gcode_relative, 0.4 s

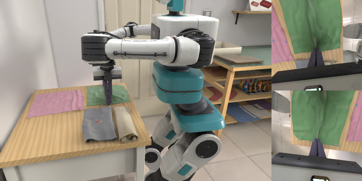R 387 -263 818, 0 0 -100, 99 15 0, 2. L 354 -42 819, 0 0 -100, -99 -14 0, 2. Base. Camera 291 841 1270, -7 -91 -41, -100 8 0

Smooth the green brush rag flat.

T1 G91 G1 X-0.3 Y-0.5 Z33.9 A0.0 B0.0 C0.0 S0.0
T2 G91 G1 X0.7 Y1.2 Z33.3 A0.0 B0.0 C0.0 S0.0
